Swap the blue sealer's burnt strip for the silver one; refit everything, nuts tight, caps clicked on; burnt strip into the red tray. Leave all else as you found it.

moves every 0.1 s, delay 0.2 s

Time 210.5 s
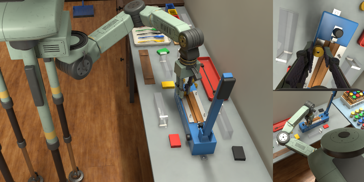C541 R548705492500600500595500531023e499659567

R499500500500561500500e499498500
R499500500500561500500e500498499
R499500501501561500500
R500500501501561500500e499499501
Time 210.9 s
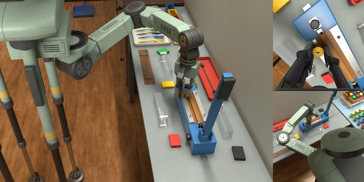C541 R548705492500600500583500444023e499659567

R500500501500561500500e499497500
R500500501500560500500
R500500501501558500500e500497499
R500500501501551500510
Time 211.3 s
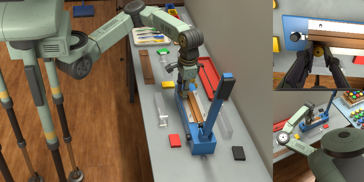C541 R547705492500600500509500400023e499659567

R500500501500531500509
R501500501500511500500
hold
hold
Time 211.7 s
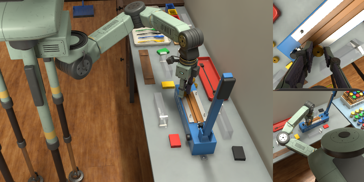C541 R547705492500600499442499419032e499660567

hold
hold
R500500500500476500500
R500500500500452500500
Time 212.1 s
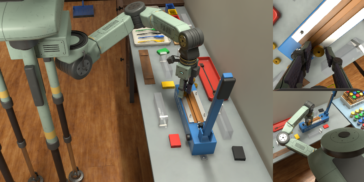C541 R547705492500600500442500419032e499660567

R500500500500441500500e493479499
R500500500500440500500
R500499500500439500500
R500499500500440500500
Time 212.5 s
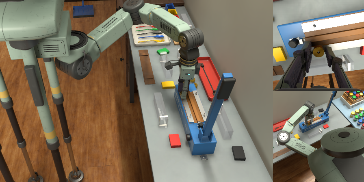C541 R547706492500600500506500400032e498655567

R500500500500439500500e498495500
R500500500500439500500
R500501500499439500500e500502501
R500500500500440499500e499501501
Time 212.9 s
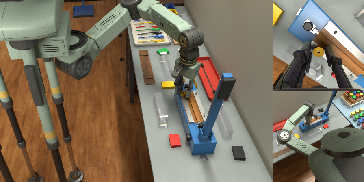C541 R547705492500600500581500442032e496649566

R500500500500438500500e501505501
R500499500500438500500e500500500
R500500500500440500500e500499500
R500500500500439500500e500499500
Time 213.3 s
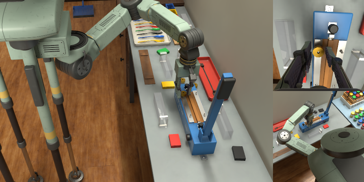C541 R547705492500600500596500527032e496649566

R500500499500438500500e500500500
R500500500500440500500e500502501
R500500500500440500500e499498500
R500500500500438500500e500500500
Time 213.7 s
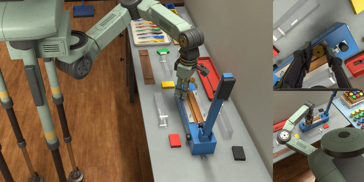C541 R547705492500600500530500596032e496649566

R500500500500438500500e499498500
R500500500500439500500e501503501
R500500500500441500500
R500500500500444500482e501503500
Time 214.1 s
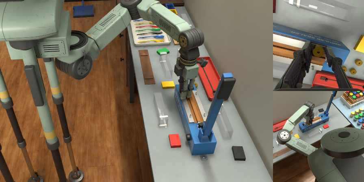C541 R547705492500600500453500588032e496648566

R500500500500465500500e503509501
hold
hold
hold
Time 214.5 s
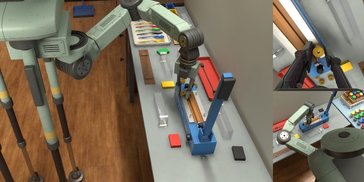C541 R547706492500600500409500542025e496650566

hold
R500500500500504500500
R500500500500521500500
R500500500500541500500
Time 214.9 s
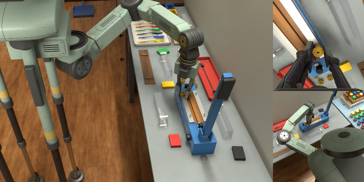C541 R547706492500600500410500544023e496650566

R500500499500554500500
R500500499500560500500
R500500499500561500500e507520501
R500500500500560500500e505514500
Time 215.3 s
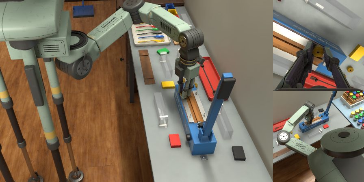C541 R547706492500600500451500587023e498654567

R500500500500560500500e500501500
R500500500500561500500
R500500500500562500500e499498500
R499500500500561500500e499497500
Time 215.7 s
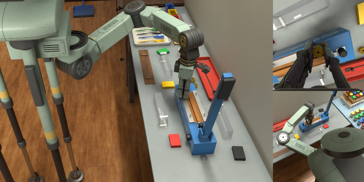C541 R548706492500600500547500588023e499660567

R499500500500562500500
R499500500500561500500e499497500
R499500500500561500500
R499500500500562500500e501503500
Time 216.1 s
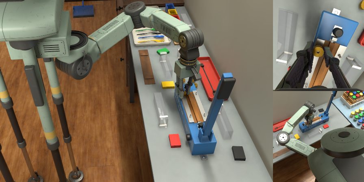C541 R548706492500600500596500529023e499660567

R499500500500561500500e500498499
R499500501500560500500
R499500501500560500500e499498500
R500500501501560500500e499497500
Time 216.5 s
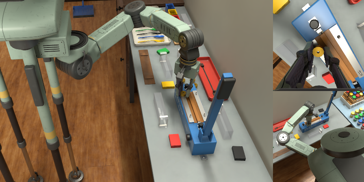C541 R547706492500600500582500443023e499659567

R500500501501562500500
R500500501500561500500e500500500
R500500501500558500500e499497500
R500500501500552500500
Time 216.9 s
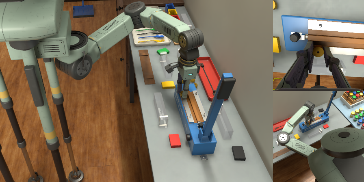C541 R547706492500600500508500400023e499660567

R501500500501532500500
hold
R501500500500503499500
hold
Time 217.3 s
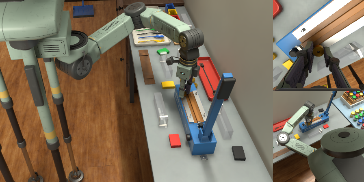C541 R547706492499600500451500413023e500661567

R501500500500501499510
hold
hold
hold
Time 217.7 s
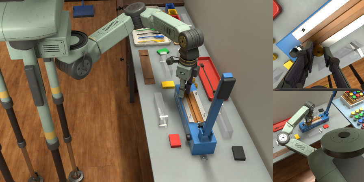C541 R547706492500600500450500413025e500661567

hold
hold
R500494500
R500487500500499500500
R501479502500495500500
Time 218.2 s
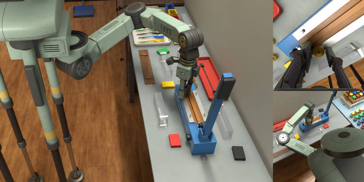C541 R547706492500600500450500413033e500661567

R504476507500488500500
R508482516500473500500
R513490524500459500500
R515497529499450500500
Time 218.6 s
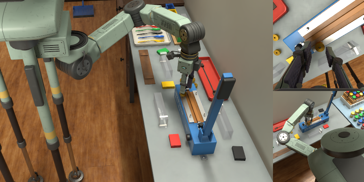C541 R549697494500600500462500408033e498655567

R517499531500445500500
R517500532500445500500
R517500532500444500500e487485504
R516500532500445500500
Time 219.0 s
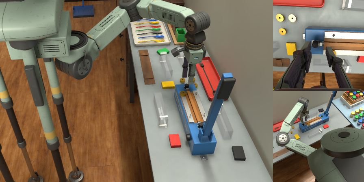C541 R554695505500600500525500403033e494652569

R517500532500443500500
R517503532500444500500
R516507530501447499500
R511521521501462499500
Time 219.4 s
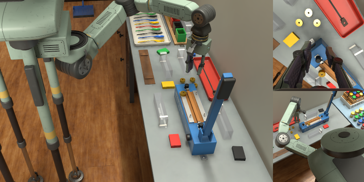C541 R563696520500600499593500463033e488645571

R507535513500477500500
R503543505500491500500
R501542502
R500531500
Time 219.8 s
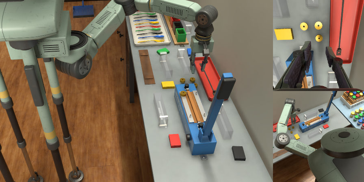C541 R567706528499600500599501511033e488649572

R500519500
R500509499
R499503499500500500500
hold
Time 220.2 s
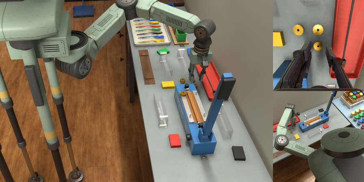C541 R567717528500600500599500511033e489653573

hold
R500503500
R500508500
R500512501
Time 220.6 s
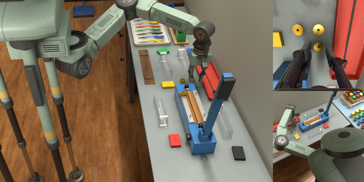C541 R567718528500600500599500511033e489653574

R500512501
R500511500
R500509499
R500505500
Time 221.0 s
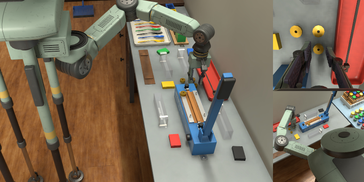C541 R567723528500600500599500511033e489656574

hold
hold
R500500500500500500481
hold
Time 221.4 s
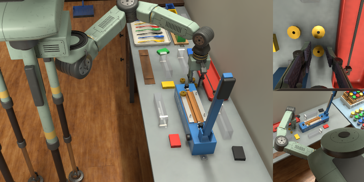C541 R567725528500600500599500511033e489657574

hold
hold
hold
hold
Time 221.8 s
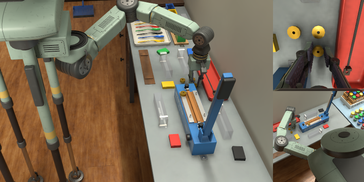C541 R567725528500600500599500511024e489657574

hold
hold
hold
hold
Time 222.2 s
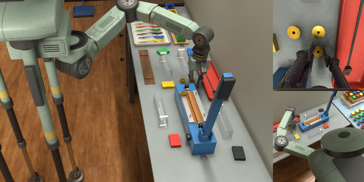C541 R567725528500600500599500511023e489657574

R500494500
R500486500
R500473500
R500464500
R500457500
R500455499500498500500
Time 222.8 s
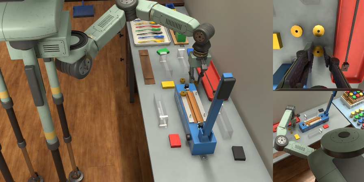C541 R567719528500600500599500511023e489654574

R500458495500487500500e501489494
R499464490500473500500e503490493
R498479485500459500500e505493493
R497490481500449500500e505494493
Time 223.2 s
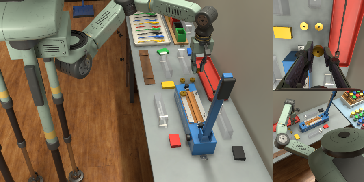C541 R567700527500600500598500519023e488647571

R496498480500446500500e507501495
R496499479500443500500e507501495
R496500480499444500500e506498494
R497500480499444500500e507499494
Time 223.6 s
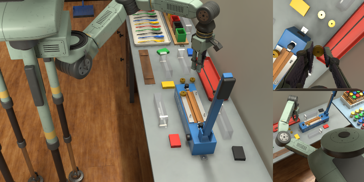C541 R565694519500600501556499583023e491645568

R497500480500444500500e506499494
R496500480500444500500e508502494
R496500479500443500500e507500493
R497500480499443500500e508501493
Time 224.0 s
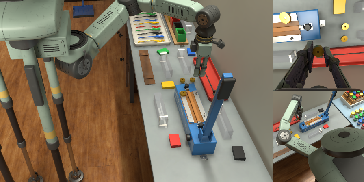C541 R564694512500600500487500599023e493644566

R496500480500442500500e508499492
R496500480500443500500e509502493
R496501480500444500500e507497491
R497504480499446500500e508502492
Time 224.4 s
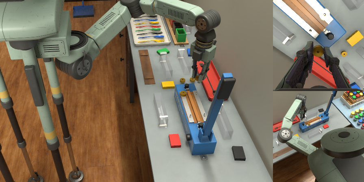C541 R562694503500600500418500557023e496644563

R497509484499454500500e507505495
R498515488499466500500e506505497
R499515494500481500500
R500512498
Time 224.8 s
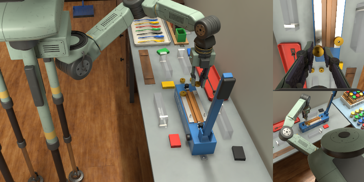C541 R561696495500600500401500485023e499645560

R500507500
hold
hold
hold
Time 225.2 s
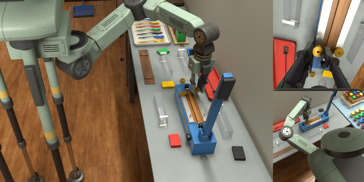C541 R561701493500600500405500469023e500646560

R500503500
R500507500
R500509500
R500508500
R500505500
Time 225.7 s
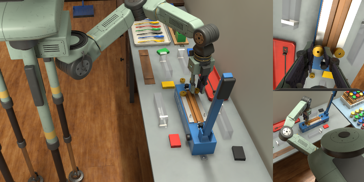C541 R560703493500600500405500469023e500647560

hold
hold
R500502500500516500500
R501502501500534500500
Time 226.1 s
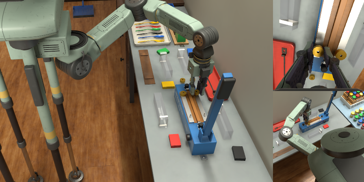C541 R561705493500600500405500469023e500648561

R501502500500547501500
R501502500500554500500
R501502500500559500500
R501502500500559500500e505517502
